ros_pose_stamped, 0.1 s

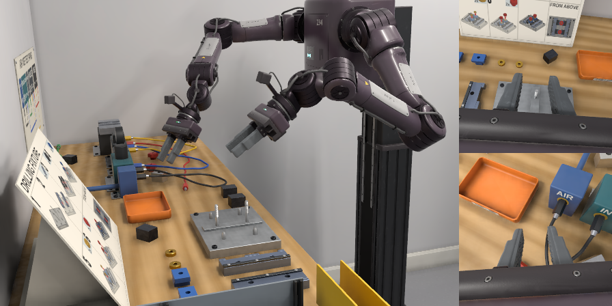R 623 48 950, 58 33 -75, 50 -87 0, 31. L 521 420 1058, 82 0 -58, 0 -100 0, 34. Base. Camera 826 1514 1358, -25 -93 -26, -96 27 -4
right_pose: {position: {x: 0.6226, y: 0.0483, z: 0.9499}, orientation: {x: -0.903, y: -0.240, z: -0.344, w: 0.090}}
right_gripper: {position: 0.0314}
left_pose: {position: {x: 0.5208, y: 0.4202, z: 1.0581}, orientation: {x: 0.888, y: 0.003, z: 0.460, w: 0.001}}
left_gripper: {position: 0.0344}
base: {forward: 0.0000, left: 0.0000, turn_left: 0.000}

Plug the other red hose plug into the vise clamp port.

right_pose: {position: {x: 0.6071, y: 0.0493, z: 0.9463}, orientation: {x: -0.892, y: -0.314, z: -0.305, w: 0.108}}
left_pose: {position: {x: 0.5208, y: 0.4201, z: 1.0580}, orientation: {x: 0.888, y: 0.003, z: 0.460, w: 0.001}}
base: {forward: -0.0003, left: -0.0001, turn_left: 0.000}
